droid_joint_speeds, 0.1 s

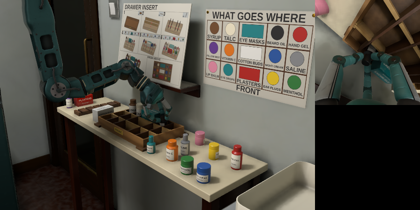R joints -4 -2 106 -37 -65 -102, 501 -22 888, 44 9 -89, -46 88 -14, 23, tips 0 -20 152, 16 10 152, -18 10 152. Torso joints 760. Base. Camera -54 -1131 1335, 41 86 -31, 90 -44 -1

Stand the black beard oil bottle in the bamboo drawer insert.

[0.00, 0.00, 0.00, 0.00, 0.00, 0.00, 0.76, 0.000, 0.000, 0.000, 0.000, 0.000, 0.000, 0.000, 0.000, 0.000, 0.000, 0.000, 0.000, 0.00]
